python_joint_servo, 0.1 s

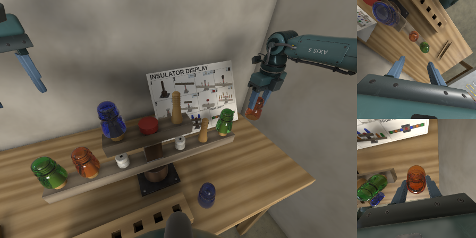R joints 107 35 -115 61 -71 83 -2, 593 -293 205, 1 0 -100, 42 -91 1, 46. L joints 127 63 -93 107 116 -113 -78, 369 300 383, 0 0 -100, -80 60 0, 59. Torso joints 356. Base. Head 0 40. Camera 115 0 533, 76 0 -64, 0 -100 0
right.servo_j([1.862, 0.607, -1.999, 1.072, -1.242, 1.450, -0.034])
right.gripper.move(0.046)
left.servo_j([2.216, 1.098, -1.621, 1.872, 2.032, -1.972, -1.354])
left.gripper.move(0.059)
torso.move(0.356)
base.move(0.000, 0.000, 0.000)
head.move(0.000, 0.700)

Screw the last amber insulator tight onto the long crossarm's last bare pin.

right.servo_j([1.948, 0.579, -1.943, 1.117, -1.228, 1.567, -0.231])
right.gripper.move(0.036)
left.servo_j([2.215, 1.099, -1.621, 1.873, 2.031, -1.971, -1.355])
head.move(0.003, 0.702)
